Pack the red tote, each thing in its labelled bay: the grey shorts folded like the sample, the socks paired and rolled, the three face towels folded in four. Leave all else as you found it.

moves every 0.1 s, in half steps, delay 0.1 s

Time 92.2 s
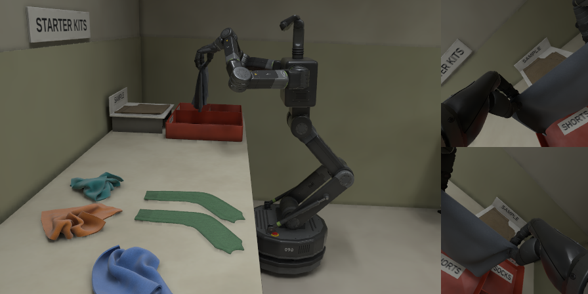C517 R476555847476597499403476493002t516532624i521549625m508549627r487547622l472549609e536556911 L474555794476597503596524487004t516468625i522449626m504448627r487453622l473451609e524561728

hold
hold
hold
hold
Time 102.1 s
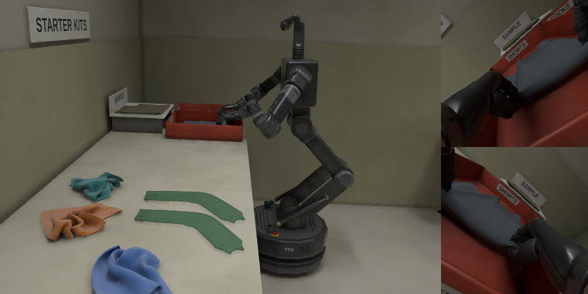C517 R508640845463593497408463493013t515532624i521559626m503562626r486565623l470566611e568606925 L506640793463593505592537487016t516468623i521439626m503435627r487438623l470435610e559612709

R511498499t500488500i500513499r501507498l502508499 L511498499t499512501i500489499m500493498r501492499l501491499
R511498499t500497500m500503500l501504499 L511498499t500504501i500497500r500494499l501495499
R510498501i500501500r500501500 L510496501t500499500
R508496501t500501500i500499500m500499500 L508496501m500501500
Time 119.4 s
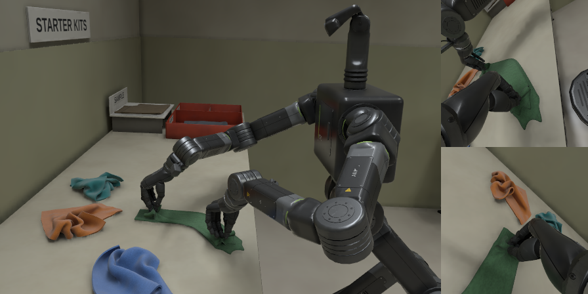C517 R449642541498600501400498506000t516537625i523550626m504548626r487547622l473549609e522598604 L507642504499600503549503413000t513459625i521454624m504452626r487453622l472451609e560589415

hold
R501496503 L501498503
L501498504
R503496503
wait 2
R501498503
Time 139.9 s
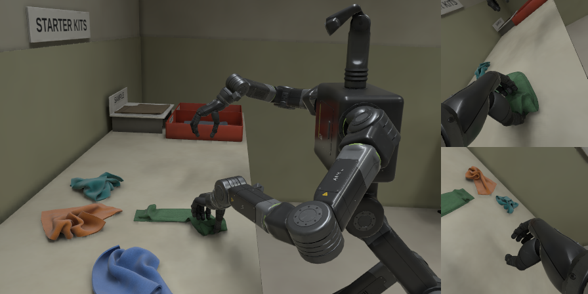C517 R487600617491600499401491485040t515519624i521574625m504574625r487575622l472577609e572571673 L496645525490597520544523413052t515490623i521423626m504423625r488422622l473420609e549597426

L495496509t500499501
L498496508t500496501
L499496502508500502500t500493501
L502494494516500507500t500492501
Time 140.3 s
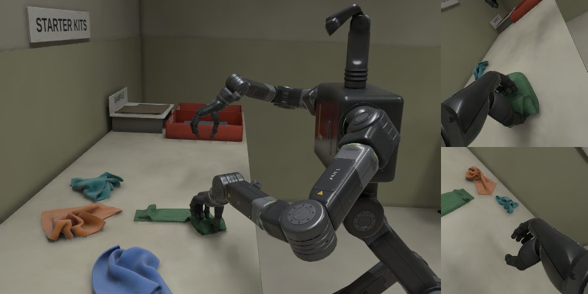C517 R487600617491600499401491485040t515519624i521574625m504574625r487575622l472577609e572571673 L495644526491598517544519412055t515493624i521423625m504422625r488422622l473420609e547597429

L506494489525500512500t500494500
L509494486530500516500
L511494485534502517500t500498500
L510494482533500515500
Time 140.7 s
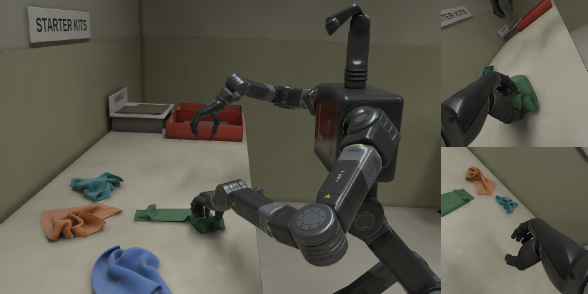C517 R487600617491600499401491485040t515519624i521574625m504574625r487575622l472577609e572571673 L495643526485594530542534416047t515485624i521423625m504422625r488422622l473420609e552598425

L504498487523500512500e516482478
L501498492511498506500
hold
hold
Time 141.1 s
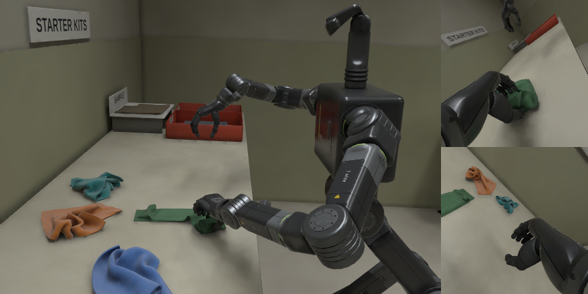C517 R487600617491600499401491485040t515519624i521574625m504574625r487575622l472577609e572572673 L496643524477586545539550423046t515483625i521423625m504422625r488422622l473420609e557595420

hold
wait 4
L503498499495502496500
L503500497489502494500
L504500493480500489500
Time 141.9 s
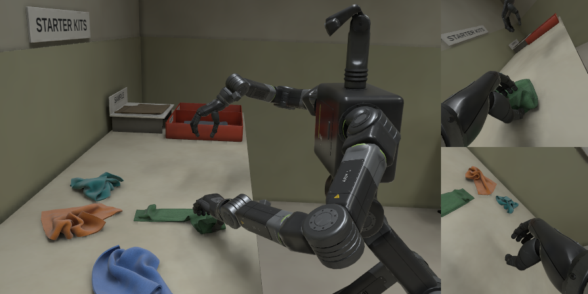C517 R487600617491600499401491485040t515519624i521574625m504574625r487575622l472577609e572572673 L496643524478587544539549422046t515483625i521423625m504422625r488422622l473420609e557595420

L505502491475500488500
L503502490471500486500
L502502492469500486500
L502506492469498486500
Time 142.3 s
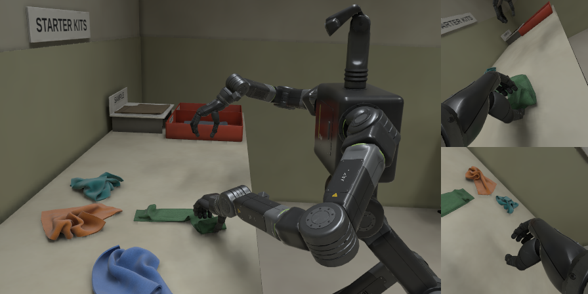C517 R487600617491600499401491485040t515519624i521574625m504574625r487575622l472577609e572572673 L497643522484593533542537417046t515483625i521423625m504422625r488422622l473420609e554595421

L502506492469500486500
L504508493475500488500
L501504496482500490500
L503502497489500494500
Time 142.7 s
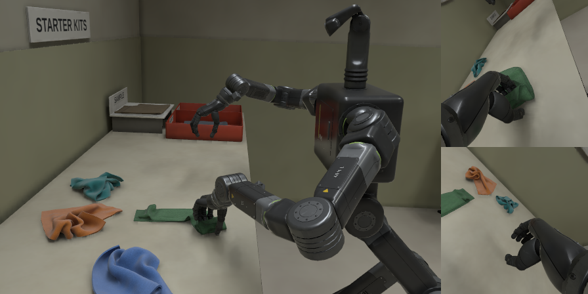C517 R487600617491600499401491485040t515519624i521574625m504574625r487575622l472577609e572572673 L498645520493599513544515412046t515483625i521423625m504422625r488422622l473420609e548594425

L501500498
hold
hold
hold
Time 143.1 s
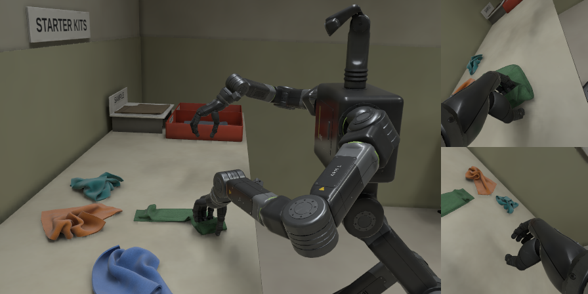C517 R487600617491600499401491485040t515519624i521574625m504574625r487575622l472577609e572572673 L498645520496600507545508411046t515483625i521423625m504422625r488422622l473420609e547594426

L500500500502500501500t500498500i500502500m500502500r500502500
L499500502t500495500i500505500m500505500r500505500l500506500
L499500504502500501500i500505500m500505500r500505500l500510500
L498498506502500501500t500495500i500505500m500505500r500505500l500504500
L498498506t500496500i500505500m500505500r500505500l500504500
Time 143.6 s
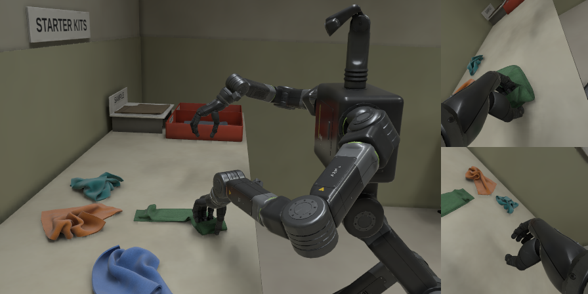C517 R487600617491600499401491485040t515519624i521574625m504574625r487575622l472577609e572572673 L498645521496600508545509411037t515479625i521427626m504427625r488427622l473427609e546594426

L498498506t500496500i500504500m500504500r500504500
L498498506496500499500t500496499m500501500r500506500l500506500
L499498504492500498500t499498500m500501500r500501500l500501500
L499498502492500498500t500496499i500503499m500501500r500505500l500504500
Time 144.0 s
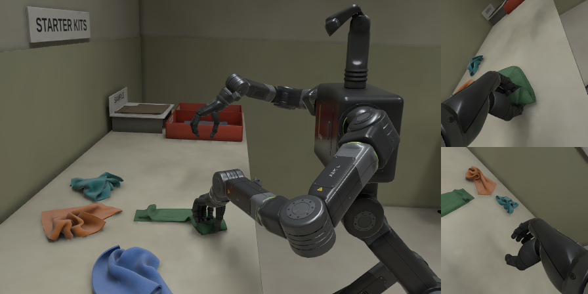C517 R487600617491600499401491485040t515519624i521574625m504574625r487575622l472577609e572572673 L497645522496600507545508411028t516474624i521432625m504431625r488433622l473431610e546594427

Lt499500500i500501500r500498500l500498500
Lt500501500i500499500r500498500
hold
hold
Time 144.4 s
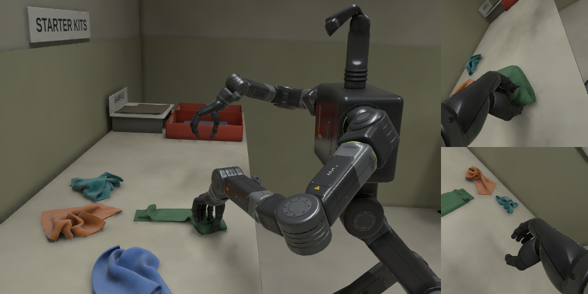C517 R487600617491600499401491485040t515519624i521574625m504574625r487575622l472577609e572572673 L497645522497600504545505411026t515473624i521433625m504432625r488432622l473431610e544594429

hold
L499496502489500494500t500499500m500501500r500501500l499501500
L498494508478500489500t500495500i500504500m500505500r500505500l499505500
L494494511471500484500r500505500
L494496513470500484500t500496500i500504500m500504500r500504500
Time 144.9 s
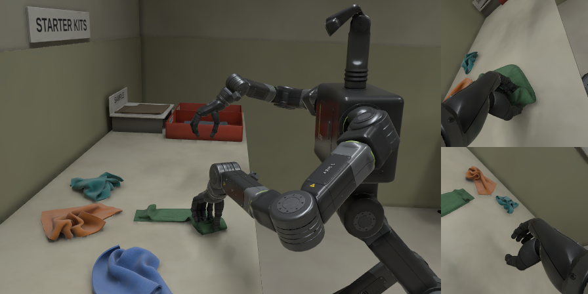C517 R487600617491600499401491485040t515519624i521574625m504574625r487575622l472577609e572572673 L497645523502600496545496411022t515472624i521434625m504435625r488435622l472433610e541593431

L494496511467500485500i500501500m500501500r500505500l500505500
L497496510467500485500t500493498i500503499m500502499
L498496506478500491500t501487496i500506498m500503499r500504500l500504500
Lt501487496m500503499
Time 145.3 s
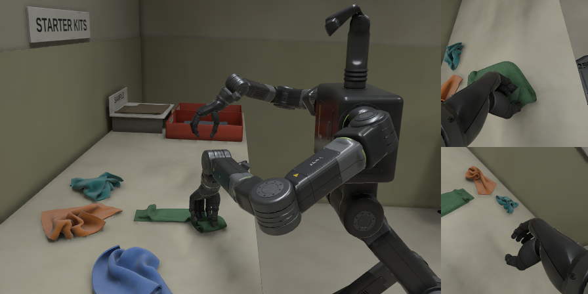C517 R487600617491600499401491485040t515519624i521574625m504574625r487575622l472577609e572572673 L496644524511597478543475413016t515468624i521437625m504437625r488440622l472438610e531591441

L501498496498500499500
Li500503500m500502500r500501500l500501500
Lt500497500
Lt500499500i499502500m500501500r500501500l500501500
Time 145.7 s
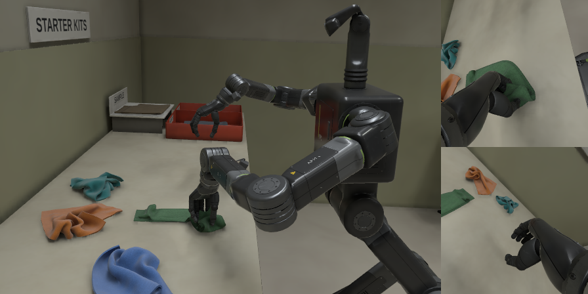C517 R487600617491600499401491485040t515519624i521574625m504574625r487575622l472577609e572572673 L496644524513596474543471415004t516459622i521441624m504440624r488442622l472440610e529590444

Lt500500501m500501500r500502500l500502500
Lt500501501i500501500r500502500l500502500
Lt500502500
Lt500501500r500502500l500502500
L502498501498500499500
L499498502487498494500t500501501i500500501r500499500l500499500
L498496506475496488500t500503501i500499501m500499501r500496500l500496500
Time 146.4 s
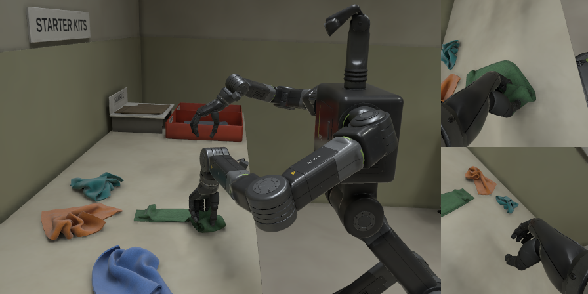C517 R487600617491600499401491485040t515519624i521574625m504574625r487575622l472577609e572572673 L496644524513595473543470415007t515463623i521441625m504441624r488445622l472443610e529590444

L495494509466494483500t500503501i500499500r500494500l500494500e457474566
L497496510464494482500i500499500
L498496508464494480500
L498498506464496480500
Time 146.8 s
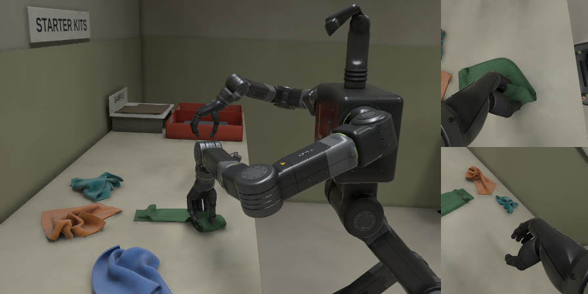C517 R487600617491600499401491485040t515519624i521574625m504574625r487575622l472577609e572571673 L496643525522589459542454422010t515466624i521441625m504440625r488440622l472438610e522586455

L497496503464496480500
L499496504466496483500
L499494502470494484500
L499494502473496485500
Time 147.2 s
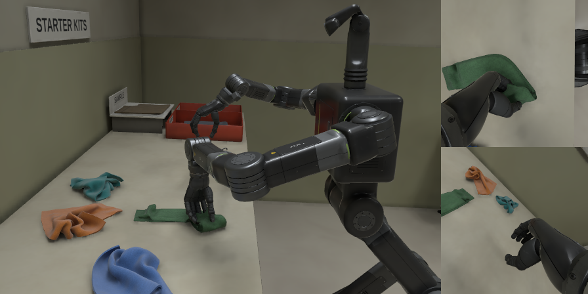C517 R487600617491600499401491485040t515519624i521574625m504574625r487575622l472577609e572572673 L496642525536571439536429439011t515466624i521440625m504440625r488439622l472437610e517584469

L500496500484496491500
hold
hold
hold
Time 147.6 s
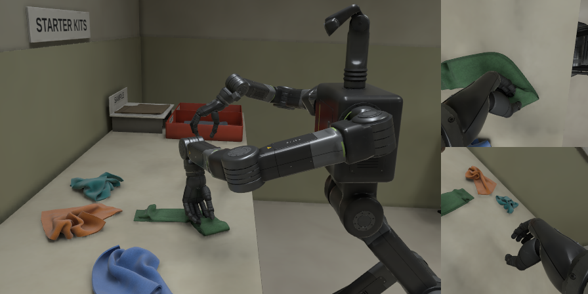C517 R487600617491600499401491485040t515519624i521574625m504574625r487575622l472577609e572572673 L495641526542560432532420449011t515466624i521440625m504440625r488439622l472437610e516583476

hold
hold
L499496504505500504500t500501500i500499500m500499500
L498494508511502506500t500507500i500494500m500494500r500494500l500494500
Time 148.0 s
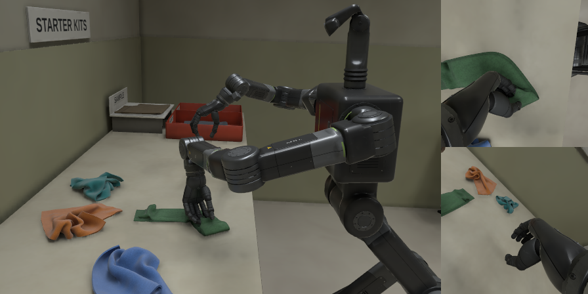C517 R487600617491600499401491485040t515519624i521574625m504574625r487575622l472577609e572572673 L495641526542561432532420449011t515466624i521440625m504440625r488439622l472437610e516583476

L497492510518502510500t500512500i500488500m500488500r500489500l501491500
L497490510525504514500t500516500i500484500m500487500r500489500l500488500
L498488508530504518500t500513500i500487500m500487500r500487500l500487500
L498488506534506519500
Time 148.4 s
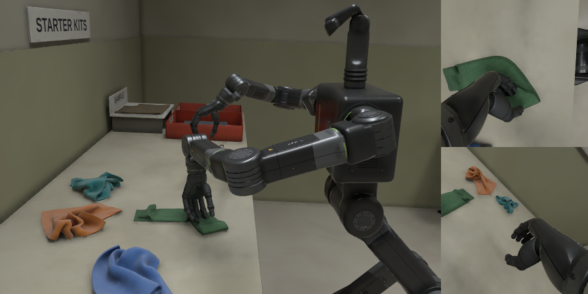C517 R487600617491600499401491485040t515519624i521574625m504574625r487575622l472577609e572572673 L494641528536571440537430439038t515480624i521426626m504427625r487428622l473426610e517583472

L500486500537506521500t500504500m500495500
L504482493537504521500e523506421
L509480484537502521500e530506413
L514480475538500519500
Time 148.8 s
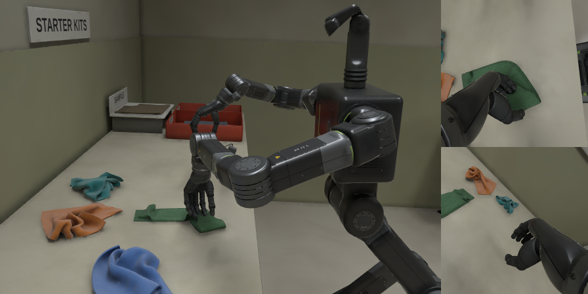C517 R487600617491600499401491485040t515519624i521574625m504574625r487575622l472577609e572572673 L494639529523588458543452423050t515486624i521421625m504421625r487420622l473419610e520584460

L517484468538500519500
L521488463538500519500
L523498461537500521500
L523504461537500521500
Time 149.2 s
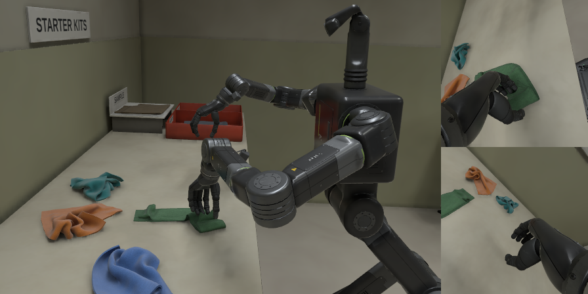C517 R487600617491600499401491485040t515519624i521574625m504574625r487575622l472577609e572572673 L496636525512597478547474415050t515486624i521421625m504421625r487420622l473419610e529587442

L520510464536500518500
L516512471532500517500
L508508482520500511500
L504504493509500505500
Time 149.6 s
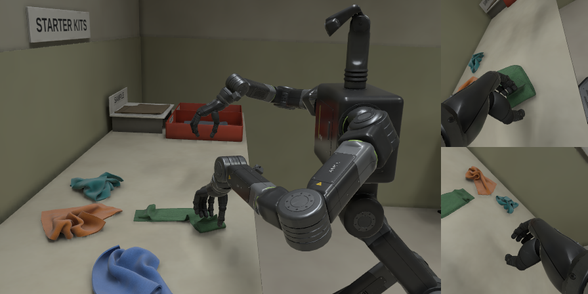C517 R487600617491600499401491485040t515519624i521574625m504574625r487575622l472577609e572572673 L499638519500600501548501412050t515486624i521421625m504421625r487420622l473419610e544590427

L500498500
hold
hold
hold
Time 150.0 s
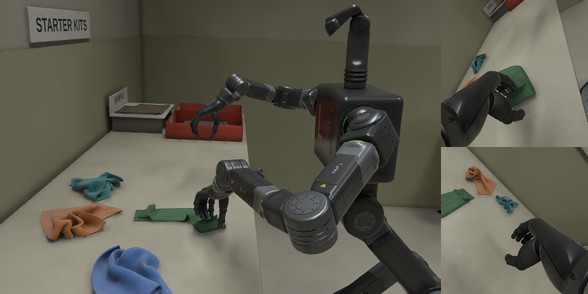C517 R487600617491600499401491485040t515519624i521574625m504574625r487575622l472577609e572572673 L499639519497600505548506412050t515486624i521421625m504421625r487420622l473419610e546591425

L499496502
L498494506
L494490511
L493490515
L490492518
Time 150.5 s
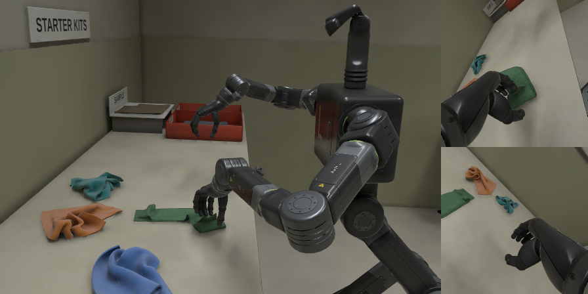C517 R487600617491600499401491485040t515519624i521574625m504574625r487575622l472577609e572572673 L499638520497600505548505412050t515486624i521421625m504421625r487420622l473419610e545591426

L491496516
L494496511
L499498504
hold
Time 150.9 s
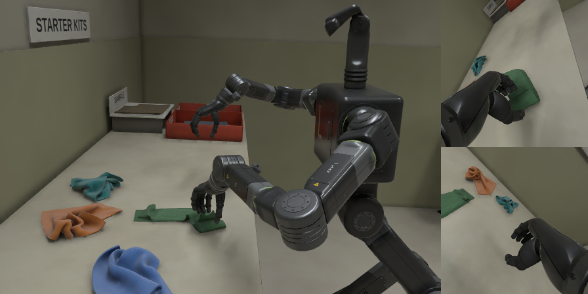C517 R487600617491600499401491485040t515519624i521574625m504574625r487575622l472577609e572572673 L497637523498600505548505413050t515486624i521421625m504421625r487420622l473419610e542592429

hold
L503496497
L504494493
L508490488502500501500
L509490484
L513494479502500501500
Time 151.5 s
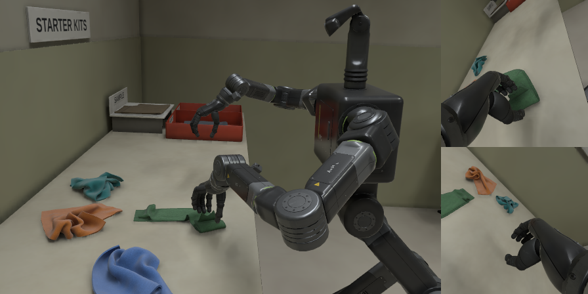C517 R487600617491600499401491485040t515519624i521574625m504574625r487575622l472577609e572572673 L497636522497600505548506412050t515486624i521421625m504421625r487420622l473419610e543591428

L514500477
L514506475502500501500
L511512480
L507520485
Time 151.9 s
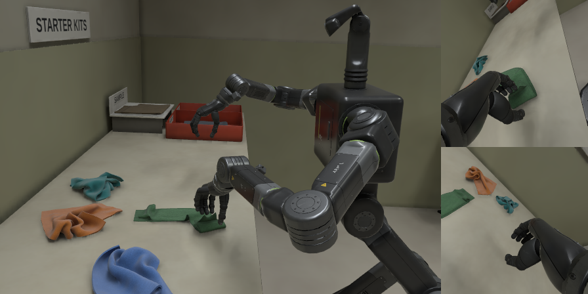C517 R487600617491600499401491485040t515519624i521574625m504574625r487575622l472577609e572572673 L500636519497600506548507413050t515486624i521421625m504421625r487420622l473419610e547590424

L504524495
L499526502
L495524509
L491520514
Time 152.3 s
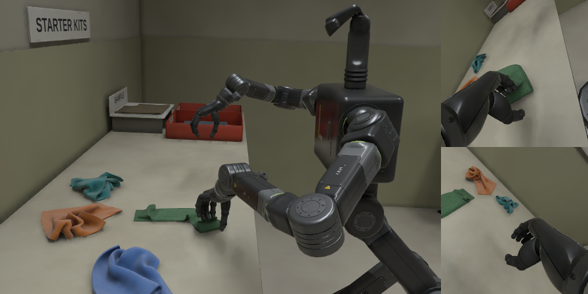C517 R487600617491600499401491485040t515519624i521574625m504574625r487575622l472577609e572572673 L501640517497600506548507413050t515486624i521421625m504421625r487420622l473419610e549592423

L490516518
L493514516
L493512515
L494510511501500503500
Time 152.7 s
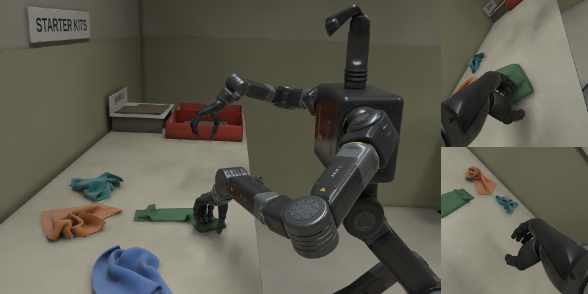C517 R487600617491600499401491485040t515519624i521574625m504574625r487575622l472577609e572572673 L499644520497600506548507413050t515486624i521421625m504421625r487420622l473419610e547594426

L496506507
L499504504
Li500499500
hold
